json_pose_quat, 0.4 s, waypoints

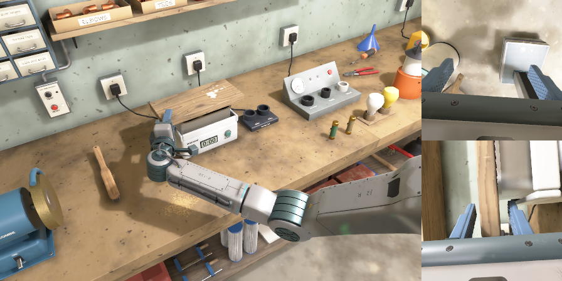R 743 -592 155, 27 -96 0, 0 0 -100, 46. L 451 378 307, 0 0 -100, 0 -100 0, 110. Camera 359 88 703, 26 -72 -64, -95 -29 -6
{"right": {"position": [0.743, -0.592, 0.155], "rotation": [0.094, -0.097, 0.700, -0.701], "gripper": 0.046}, "left": {"position": [0.451, 0.378, 0.307], "rotation": [0.000, -1.000, 0.000, 0.001], "gripper": 0.110}}

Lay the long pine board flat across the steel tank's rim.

{"right": {"position": [0.731, -0.548, 0.155]}, "left": {"rotation": [0.000, -1.000, 0.000, 0.000]}}
